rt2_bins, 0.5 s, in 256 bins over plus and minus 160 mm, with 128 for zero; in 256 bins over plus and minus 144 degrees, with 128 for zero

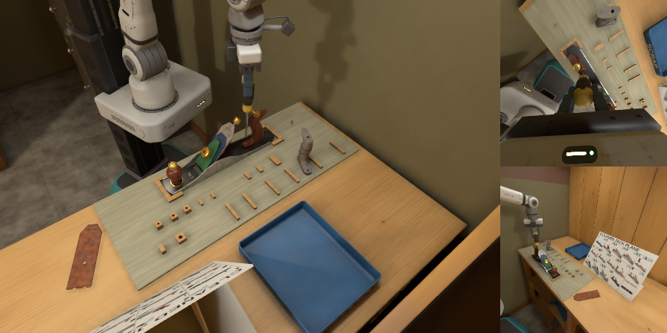R 502 -50 1039, 0 0 -100, 69 -72 0, 31. Camera 893 -594 1510, -38 54 -75, 81 58 1

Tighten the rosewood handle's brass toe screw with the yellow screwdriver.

0 126 129 127 128 128 185 205
